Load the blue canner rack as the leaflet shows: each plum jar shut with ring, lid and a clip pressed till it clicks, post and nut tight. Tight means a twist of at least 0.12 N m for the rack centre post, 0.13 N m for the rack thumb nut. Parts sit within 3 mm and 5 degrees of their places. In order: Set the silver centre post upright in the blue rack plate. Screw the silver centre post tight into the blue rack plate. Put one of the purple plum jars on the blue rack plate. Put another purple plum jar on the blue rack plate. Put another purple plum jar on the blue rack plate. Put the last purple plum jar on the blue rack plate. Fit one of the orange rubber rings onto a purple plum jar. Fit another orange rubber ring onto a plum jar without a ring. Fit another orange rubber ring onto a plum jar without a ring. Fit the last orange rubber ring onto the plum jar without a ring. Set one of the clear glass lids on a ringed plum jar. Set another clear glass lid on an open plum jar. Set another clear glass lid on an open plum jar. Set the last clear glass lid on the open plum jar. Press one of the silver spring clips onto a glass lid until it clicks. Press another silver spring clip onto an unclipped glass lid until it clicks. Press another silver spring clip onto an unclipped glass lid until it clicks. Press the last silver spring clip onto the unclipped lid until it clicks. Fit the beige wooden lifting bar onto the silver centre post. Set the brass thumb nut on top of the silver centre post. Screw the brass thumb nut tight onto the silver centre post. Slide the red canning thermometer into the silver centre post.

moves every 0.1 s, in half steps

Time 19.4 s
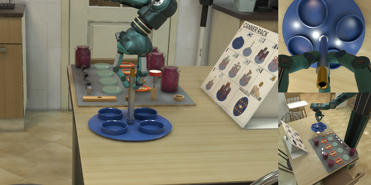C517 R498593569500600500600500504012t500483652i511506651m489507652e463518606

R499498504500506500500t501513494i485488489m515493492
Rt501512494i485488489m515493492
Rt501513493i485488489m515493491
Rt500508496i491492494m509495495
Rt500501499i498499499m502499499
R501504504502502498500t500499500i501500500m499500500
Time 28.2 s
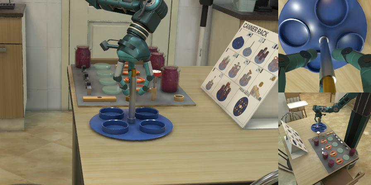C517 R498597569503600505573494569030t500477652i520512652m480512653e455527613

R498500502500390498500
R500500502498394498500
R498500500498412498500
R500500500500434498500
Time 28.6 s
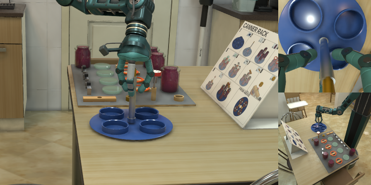C517 R498597569500600505510495599030t500477652i520512652m480512653e445535620

R500502500500464500500
R500502500500488500500
hold
hold
hold
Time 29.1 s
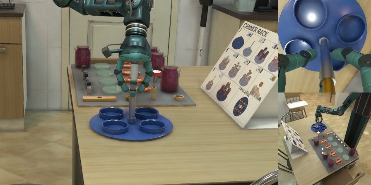C517 R498597569500600506500494600030t500477652i520512652m480512653e443536621

hold
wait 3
R503500506t500505500i496498500m505497500
R506500509500502500500
R505500507500504500500t500505500i496498500m505497500
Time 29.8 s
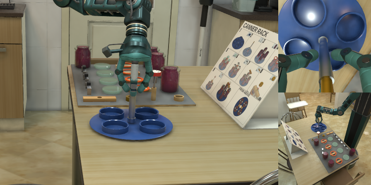C517 R498597570500600506500494600023t500480652i518510652m483510653e444536621

R502500502500508500500t500505500i496498500m504497500
R500500500500522500500t500503499i496498499m504498498
R500500500500538500500t500510495i487493493m513492492
R500500502500556500500t500513493i484491490m516491490
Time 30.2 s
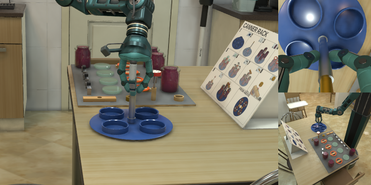C517 R499597570501600505517494598015t500483652i514508652m489507651e446535620

R500500502500574500500t500513493i484491490m514492491
R501498504500590500500t500516491i480489487m516490489
R501498506500600502500t500518490i478487485m519489487
R501498506502604502500t500519489i478487484m519489486
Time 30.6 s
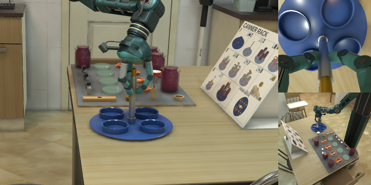C517 R499598570504600503572495569012t500484651i513508651m490506650e454529615

R499498506502604500500t500520488i477486483m520488485
R501498506502604500500t500520489i476486483
R501498506502604502500t500520488i476485482m521487484
R501496506502606502500t500521488i475485481m522487483
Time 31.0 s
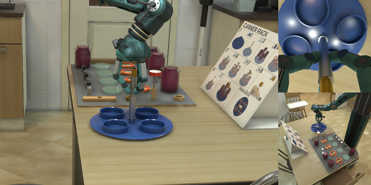C517 R498598570505600499600495500012t500484651i513508651m490506650e462520607

R503496506502606500500
R503496506502604500500i475484481
R503496504502604498500i475484481
R505496503502604498500i475484481
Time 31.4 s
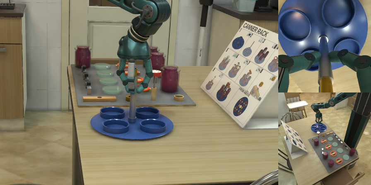C517 R498598570503600496571495430011t500485651i513508651m490506650e462515600

R504496501502604498500i475484481
R504496499500604498500
R504496499500606498500
R502496498500606498500
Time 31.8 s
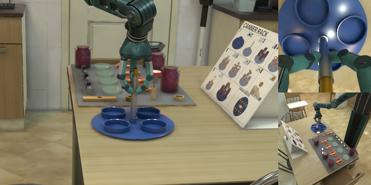C517 R499598571499600495501495400011t500485651i513508651m490506650e454522601

R502496498500604498500
R502496498500604500500i475484481m522487483
R502496498500604500500i475484481
R501496496498604498500i475484481
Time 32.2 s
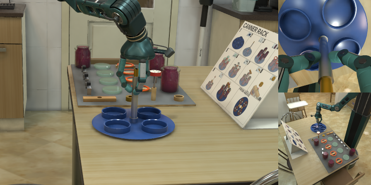C517 R499598571495600497431495428011t500485651i513508651m490506650e444530608

R500496498498604498500i475484481
R498496498498604500500i475484481
R498496498500602500500i475484481m522487483
R498496500500594498500i475484481m522487483
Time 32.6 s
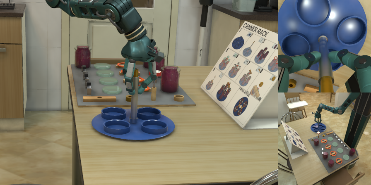C517 R499598570494600501400494497011t500485651i513508651m490506650e438536616

R498496500498580498500i475484481m522487483
R498496500498562500500i475484481m522487483
R498496500500542500500i475483481m522487483
R498496500500522500500i475483481m522487483
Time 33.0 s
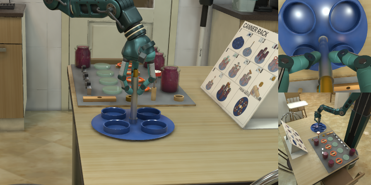C517 R499598570496600503410495543011t500485651i513508651m490506650e436538620

Ri475483481m522487483
Ri475483481m522487483
Ri475483481
Rt500516492i481487487m517490488
R498496500500502500500t500505498i493495497m506496497
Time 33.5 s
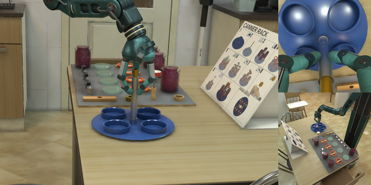C517 R499598571496600503411495546012t500484651i514508651m490506650e436538621

Rt500499500i501500500m499500500
R498496500500486500500t500499500
R498498500500464502500t500499499i501501499m499501499
R498500500500438502500t500499499i501501499m499501499
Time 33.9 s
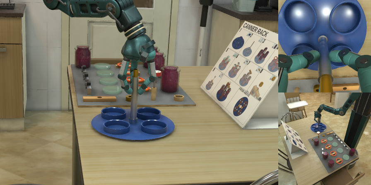C517 R499597570495600502405494530017t500482652i515509651m488507650e436538620

R498500500500420500500t500497500i503502500m498501500
R498500500502406500500t500497500i502501500m498501500
R500500502502394500500
R502500500500390498500t500499500i502501500m496503501
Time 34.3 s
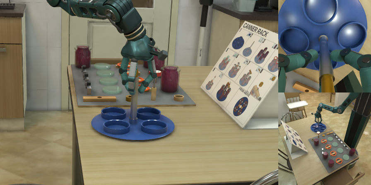C517 R499597571495600498409494459022t500479651i517510651m486508650e439535613

R500500500500390500500t500499501i502501501m495503502
R500500500500390500500
R500498500502390500500i501501501m497502501
R500498500502390502500m498501501
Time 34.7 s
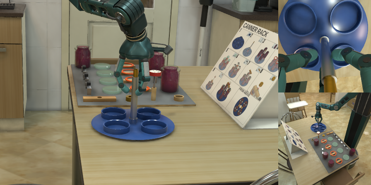C517 R499597571499600495468495405027t500478652i519511652m481511652e448527605

R500498498500392502500t500499500
R500500500500390500500
R500500502500390500500i501500500
R500498502500390500500m499500500
